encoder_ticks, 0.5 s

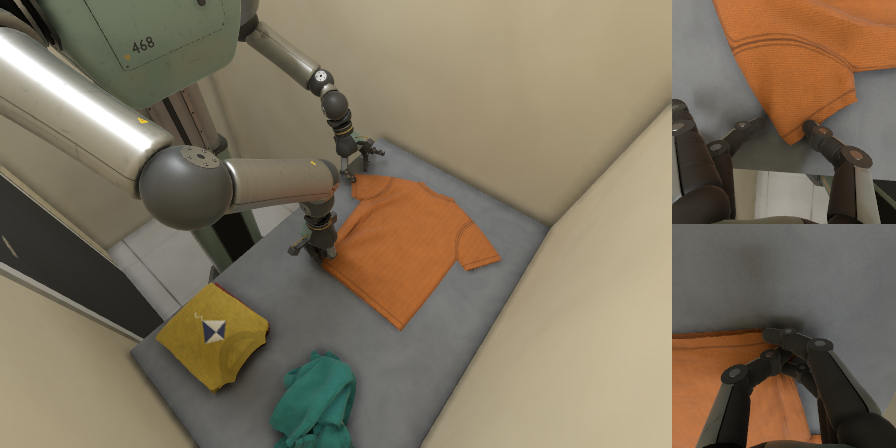R joints 72 -7 -127 81 -54 -12 0, 368 56 20, 0 -1 -100, -100 -1 0, 0, tips 0 0 140, 23 -13 139, 0 14 148, -23 0 141. L joints -48 13 16 118 -24 -45 113, 255 359 20, 39 4 -92, 0 -100 -5, 41, tips 0 31 145, 23 -102 130, 0 -28 147, -23 -102 130. Torso joints 907. Base. Camera 692 -236 785, -39 42 -82, 75 66 -2
2872,1966,601,2973,1439,1907,2047,0,0,0,140,23,-13,139,0,14,148,-23,0,141,1497,2191,2234,3394,1770,1536,3336,41,0,31,145,23,-102,130,0,-28,147,-23,-102,130,907,0,0,2048

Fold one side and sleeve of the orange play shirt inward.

2868,1966,598,2972,1441,1906,2046,0,0,19,127,23,-13,139,0,-11,138,-23,-2,140,1523,2212,2271,3398,1635,1511,3453,40,0,30,145,23,-102,130,0,-28,147,-23,-102,130,906,0,0,2048
